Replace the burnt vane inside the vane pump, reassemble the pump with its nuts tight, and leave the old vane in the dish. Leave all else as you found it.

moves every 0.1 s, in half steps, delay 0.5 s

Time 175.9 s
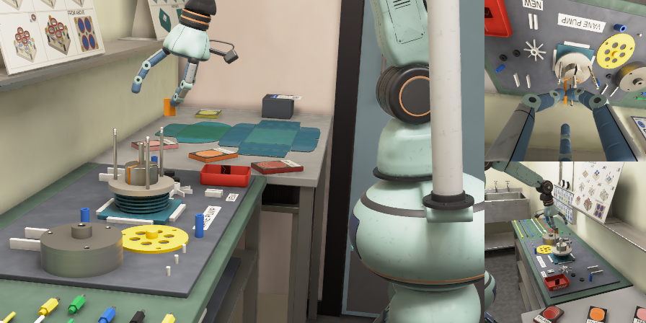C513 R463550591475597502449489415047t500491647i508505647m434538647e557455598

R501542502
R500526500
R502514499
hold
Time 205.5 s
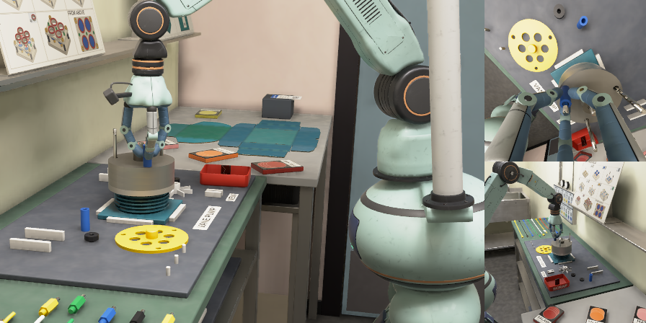C513 R456573575500600500467500595012t500487646i511507647m487508646e531469591

R500472500t500491500i508505500m492504500
R501450502i507503500m494503500
R501436502m497502500
R501442508i502500500
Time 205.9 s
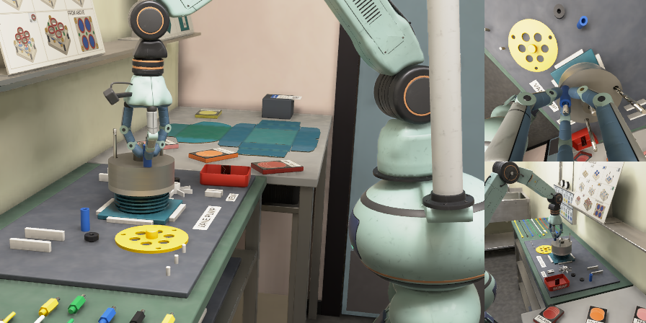C513 R456573575500600500467500595014t500486647i513508647m486508647e531469591

R498454520
R495472548
R493486574
R492496591
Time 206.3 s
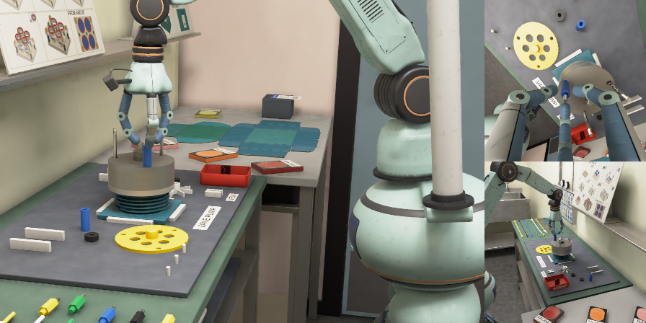C513 R456565575500600500467500595030t500477647i519512647m479512646e533467592

R490500600
R491502602
R491502602502500499500
R492502604
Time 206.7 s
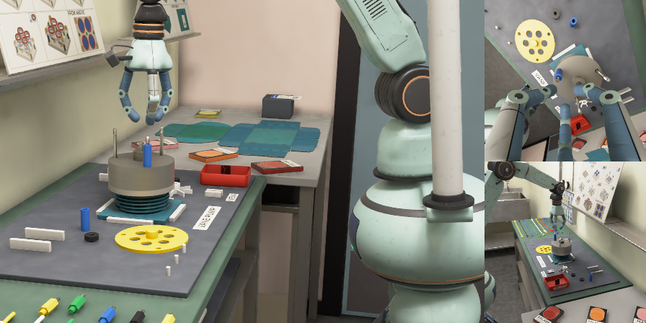C513 R455556582500600500467500595031t500476647i520512647m479512646e536465594

R491502602
R491504602
R491508602
R492512599
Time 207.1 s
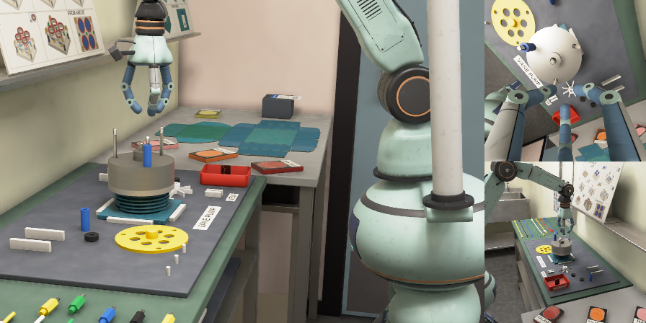C513 R453556604500600499467501595031t500476647i520512647m480512646e536465601

R493516595
R493524588
R492530580
R494536571
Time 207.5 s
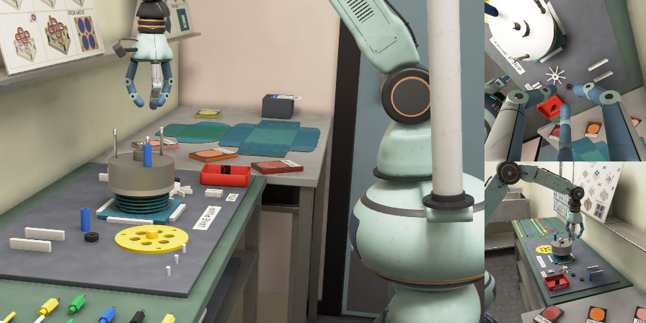C513 R451557626500600499467501595031t500476647i520512647m480512646e533468609

R495542563
R496548552
R495554544
R496558533
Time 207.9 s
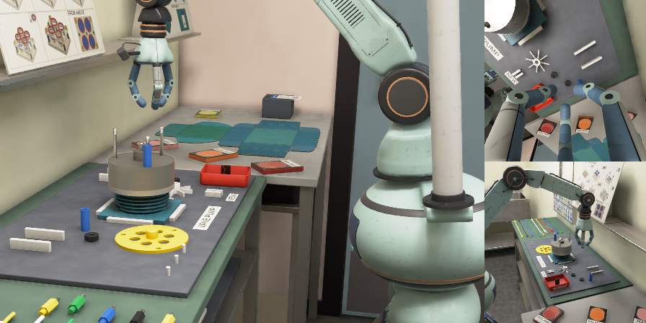C513 R450561647500600499467501595031t500476647i520512647m480512646e528473617

R498564526
R499568515
R501568508
R501552504
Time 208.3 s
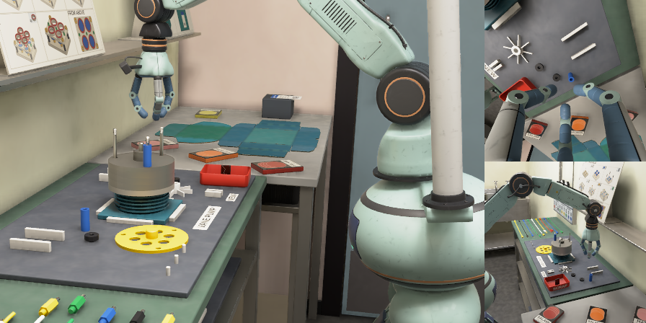C513 R449571660500600499467501595031t500476647i520512647m480512646e524480625

R500534500
R499516498
hold
hold
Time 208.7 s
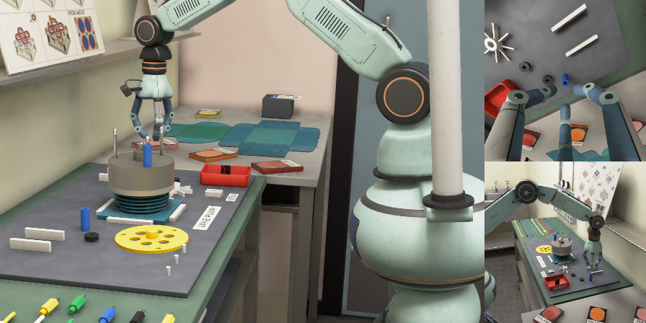C513 R448585664500600499467501595031t500476647i520512647m480512646e519486629

hold
R501510502
R501522502
R500534500
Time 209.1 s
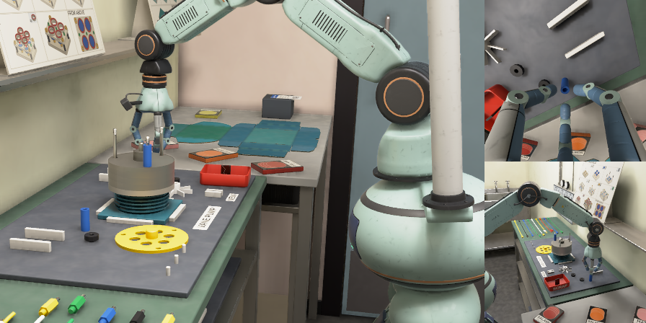C513 R448591665500600500467500595031t500476647i520512647m480512646e517490630

R500538500
R500530500
R500522500
R500512500
hold
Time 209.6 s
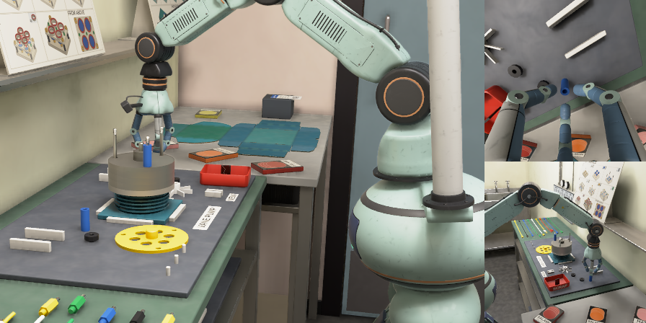C513 R448593665500600500467500595031t500476647i520512647m480512646e517490630

hold
Rt500505500i495497500m504498500
hold
Rt500505500i495497500m504498500
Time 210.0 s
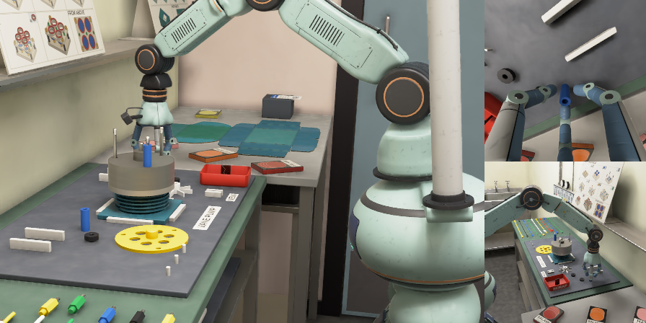C513 R448601665500600499467501595031t500476647i520512647m480512646e515494631

Rt500505500i495497500m504497500
Rt500505500i495497500m504497500
Rt500505500i495497500m504497500
Rt500505500i495497499m504498500
Rt500501500i498499499m501499500
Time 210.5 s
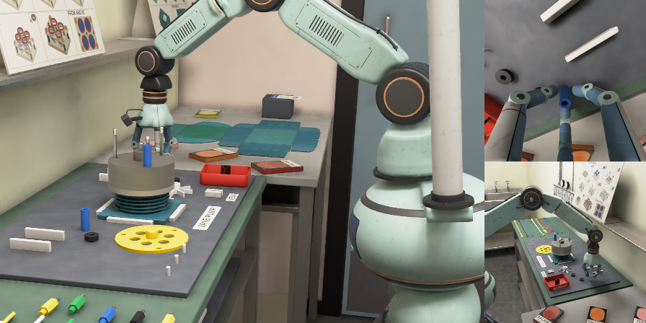C513 R448601665500600500467500595025t500480647i518510647m482511646e515494631

Rt500504498i493496496m506496497
R500498500t500508495i488493493m511493493
R500486500t500511494i485492491m514492491
R500468500i486492492
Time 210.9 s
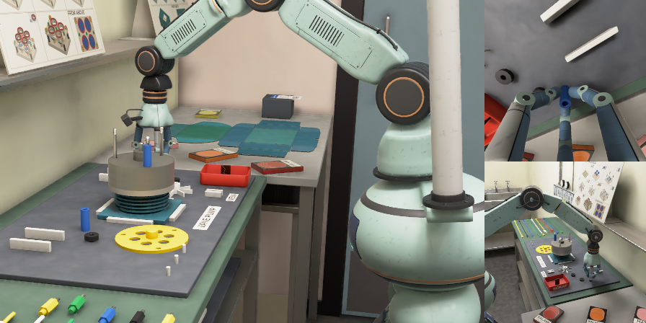C513 R448601665500600500467500595014t500485647i513507648m486508647e515494631

R500444500m513493493
R500422500
R499408498i487493492
R501406496
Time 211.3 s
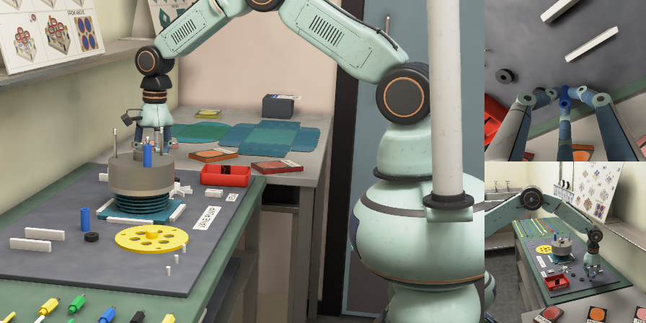C513 R448600665500600500467500595012t500486647i511506647m487507647e515494631

R503412489
R504418480
R506428467
R507436458
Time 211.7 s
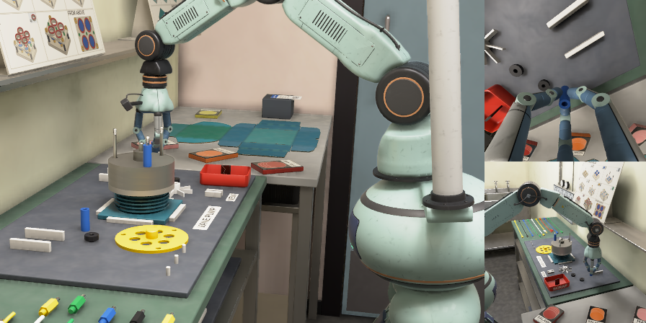C513 R448589665500600500467500595011t500487646i511506646m487507646e518488630

R509446449
R510454440
R513464429
R514474422i488492493m512492493
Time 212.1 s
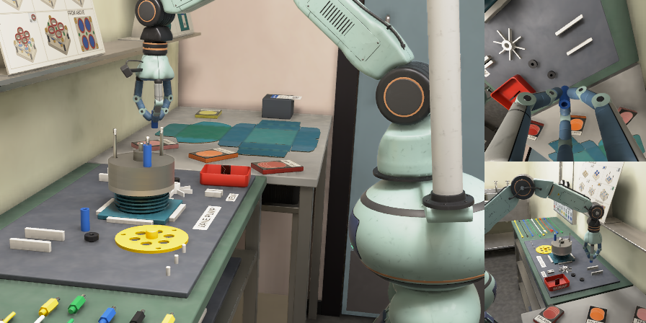C513 R449567661500600500467500595011t500487646i510506646m487507646e525479625

R516482413
R518488406
R518494400
R518498395
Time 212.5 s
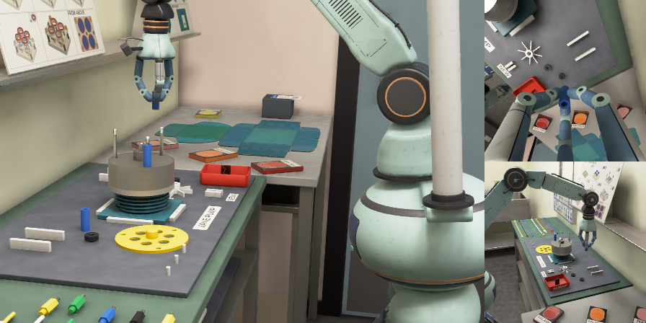C513 R451557651500600500467500595011t500487646i510506646m487507646e529473620

R520498395
R519498397
R515504411
R513512431
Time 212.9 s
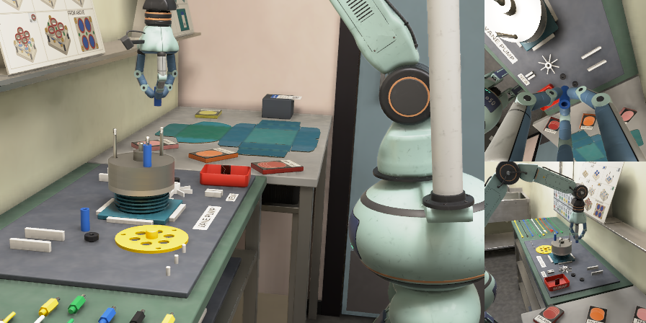C513 R455552630500600500467500595011t500487646i511506646m487507646e537465609

R507518458
R504520480
hold
R500504500
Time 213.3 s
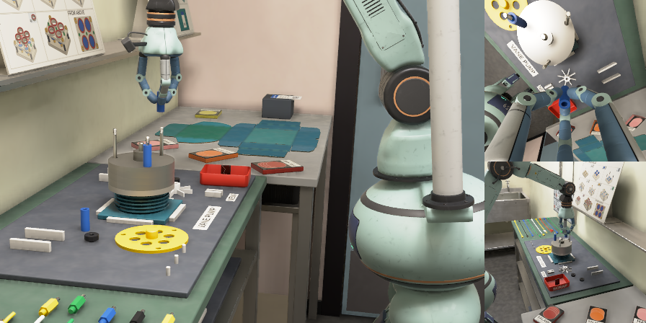C513 R458552610500600501467499595011t500487646i511506646m487507646e541462603

hold
hold
R500500500
R499502498
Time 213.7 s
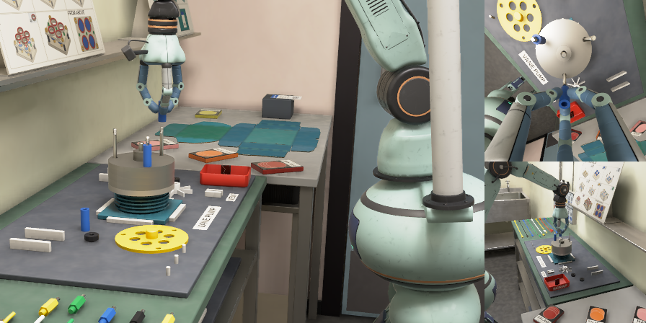C513 R460556599500600500467500595011t500487646i511506646m487507646e541462600

R497506497
R497508499
R500510500
R500510500
R500510500
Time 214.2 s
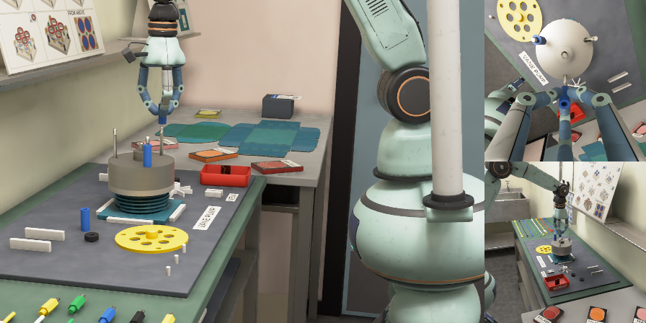C513 R460556599500600500467500595011t500487646i511506646m487507646e541462600

R500508500
R500508500
hold
Ri489493494m512491493
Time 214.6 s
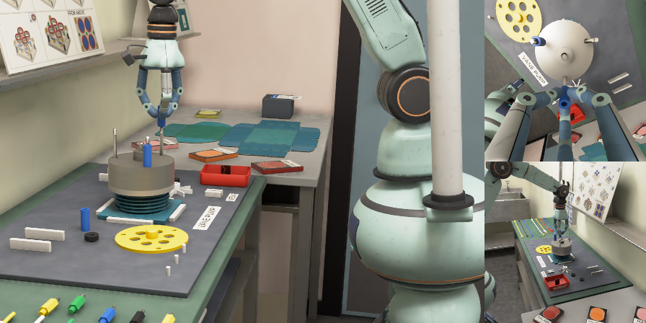C513 R460558599500600500467500595011t500487646i511506646m487507646e540462600

hold
hold
R500510500
R500522500
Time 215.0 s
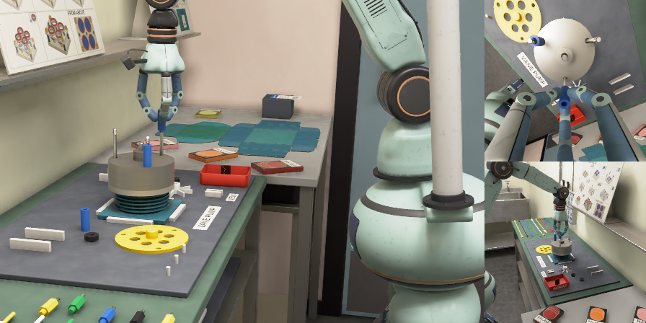C513 R460560599500600500467500595011t500487646i511506646m487507646e540463600

R500536500
R500544500
R500540500
R500532500
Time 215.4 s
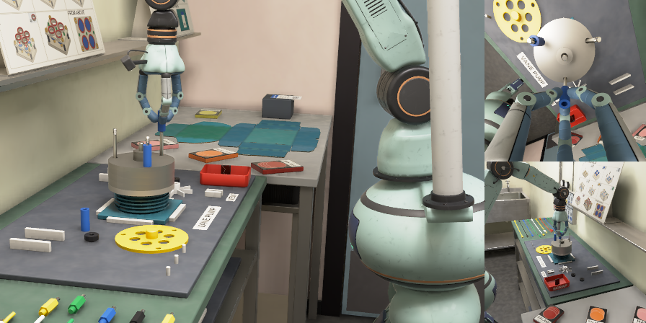C513 R460560599500600500467500595011t500487646i511506646m487507646e539463600

R502522499
R502516499
R499508498
R499504498
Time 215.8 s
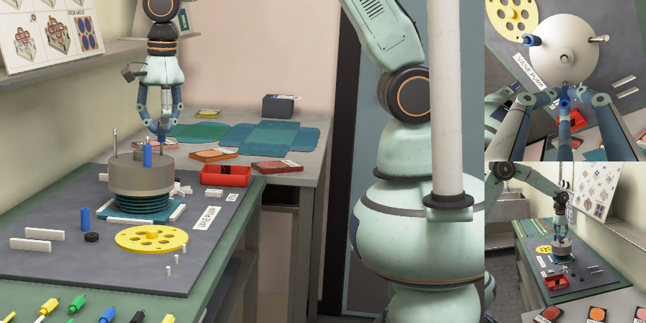C513 R460567599500600500467500595011t500487646i511506646m487507646e537464600

hold
Rt499509496i491494495m511493494
Rt500506497i494496497m507496496
Rt500502499i498499499m502498499
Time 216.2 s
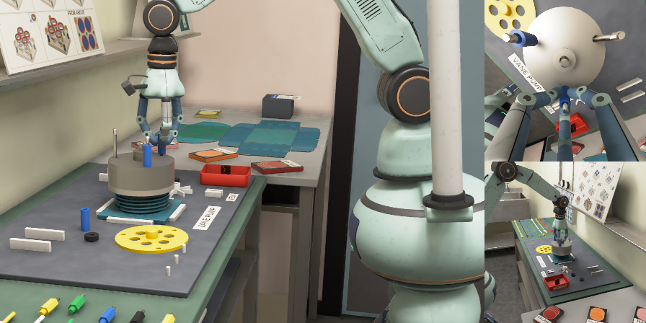C513 R460573599500600500467500595011t500487646i511506647m487507646e534466600

Rt500499500i501500500m499500500
Rt500497500i503501500m497501500
R500498500t500495500i504502500m496502500
R500484500t500491500i509505499m492504500
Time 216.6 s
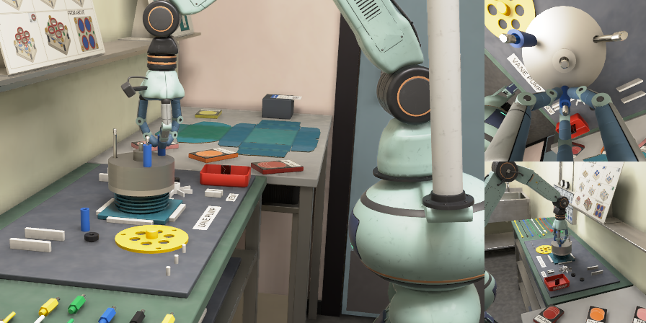C513 R460573599500600500467500595011t500487646i511506647m487507646e534466600

R500468500m495503500
R500446500i505503500m497502500
R499432498
R492442488
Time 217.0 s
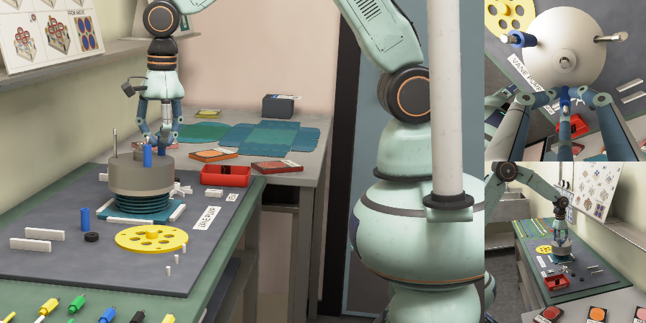C513 R460573599500600500467500595016t500485646i513507647m485509646e534466600

R479458475
R459478452
R444492432
R435502418
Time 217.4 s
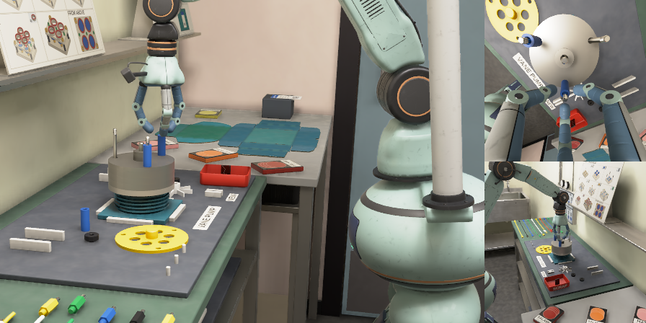C513 R460562599500600500467500595031t500476646i521512646m479512646e539463600

R435504416
R435504418
R439506423
R449514434
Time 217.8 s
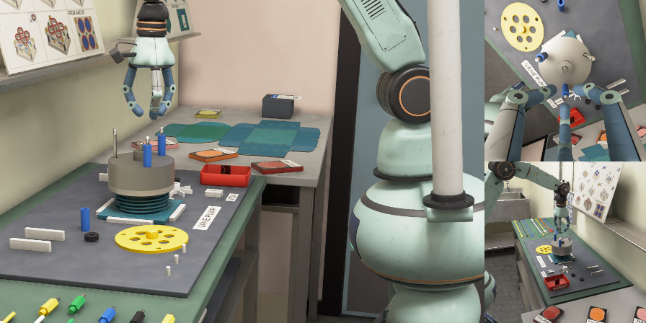C513 R452556589500600500467500595032t500476646i521512647m479512646e534466596

R460526448
R467544458
R472562467
R479582475
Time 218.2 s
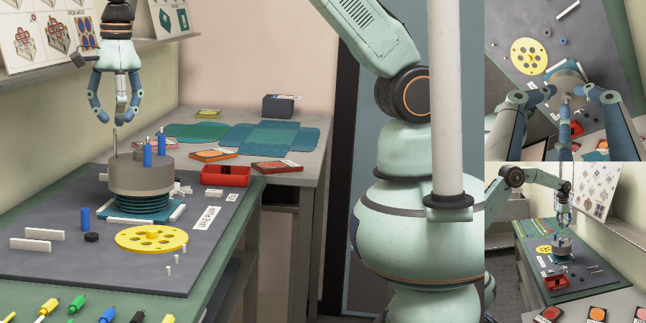C513 R440556573501600500467500595032t500476646i521512647m479512646e524474590

R486594483
R492598490
R496586495
R499564498
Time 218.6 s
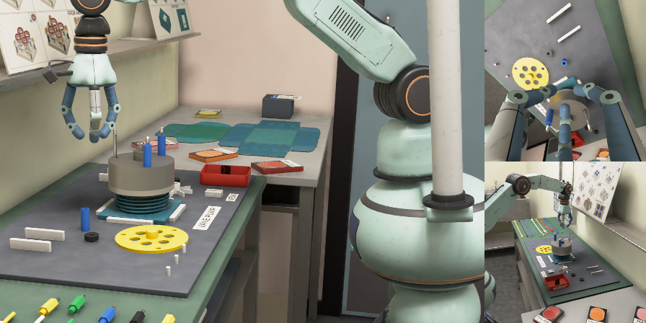C513 R430566561501600500467500595032t500476646i521512647m479512646e513488583

R503538501
R501516502
R500504500
hold
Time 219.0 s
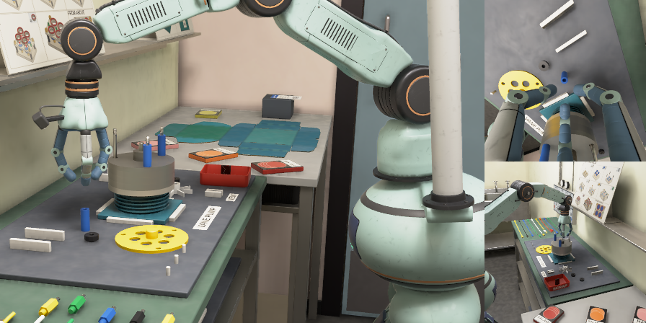C513 R428586559500600500467500595032t500476646i521512647m479512646e508497580

hold
R500500500
hold
R500502500
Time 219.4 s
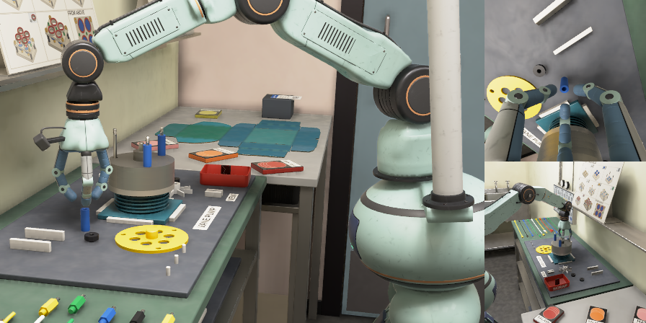C513 R428591559500600500467500595032t500476646i521512647m479512646e507499580

R500510500
R500522500
R500532500
R500538500
R500532500
R500522500
R500512500
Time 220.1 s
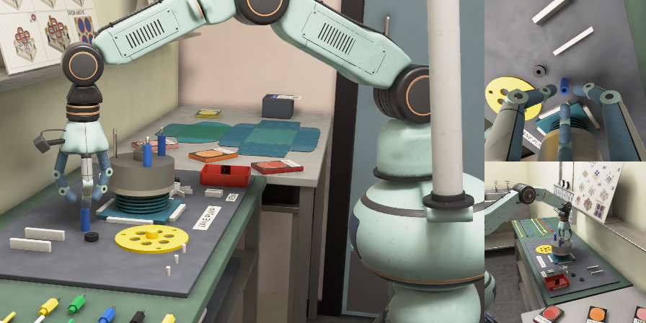C513 R428593559500600500467500595032t500476646i521512647m479512646e506499580

hold
hold
hold
Rt500504500i495498500m504498500
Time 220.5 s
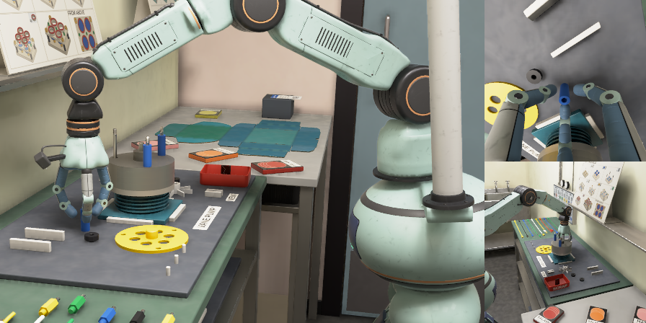C513 R428600559500600500467500595032t500476646i521512647m479512646e505502580

hold
Rt500504500i495497500m504498500
Rt500504500i495497500m504498500
Rt500504500i495497500m504498500
Rt500504500i495497500m504498500
Rt500504500i495497500m504498500
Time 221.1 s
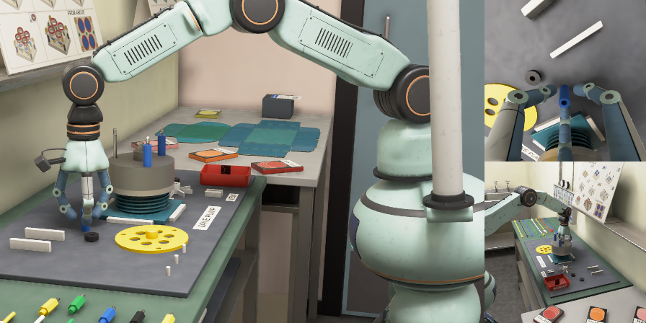C513 R428601559500600500467500595028t500478646i519511647m481511647e505503580

Rt500504500i495497499m504498500
Rt500501499i498498498m502499499
R500498500t500504497i493496495m507496496
R500484500t500509496i488493493m512493493
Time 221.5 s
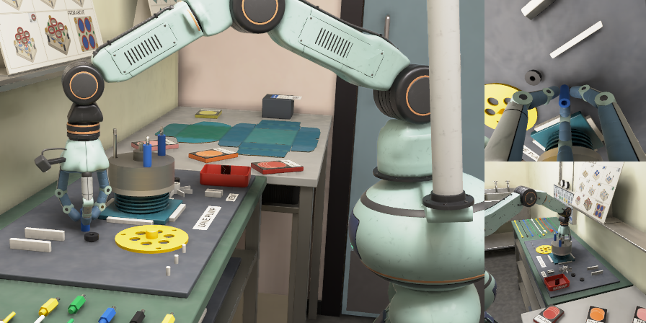C513 R428601559500600500467500595018t500482646i514508647m485509647e505503580

R500466500t500511495i486492492m513492492
R500442500
R500418500i488492493
R501402502
